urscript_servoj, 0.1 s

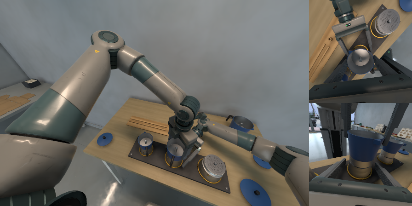R joints 62 29 -89 84 -42 81 -103, 424 -20 46, -75 57 -34, 60 80 0, 114. L joints 110 10 -113 123 -83 63 -119, 419 -17 147, 0 0 -100, -73 -68 0, 98. Torso joints 755. Base. Camera 139 22 642, 75 21 -63, 26 -96 0
servoj([1.0824, 0.5109, -1.5564, 1.4615, -0.7336, 1.4065, -1.7989]) # right
rq_move(27) # right
servoj([1.9265, 0.1679, -1.9799, 2.1541, -1.4521, 1.0969, -2.0811]) # left
rq_move(60) # left
set_torso([0.755])
set_base([0.000, 0.000, 0.0000])

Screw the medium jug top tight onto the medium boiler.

servoj([1.1136, 0.5155, -1.5363, 1.3782, -0.7093, 1.4992, -1.8274]) # right
servoj([1.9252, 0.1683, -1.9813, 2.1534, -1.4529, 1.0968, -2.0803]) # left
rq_move(79) # left
set_base([0.000, 0.000, -0.0001])
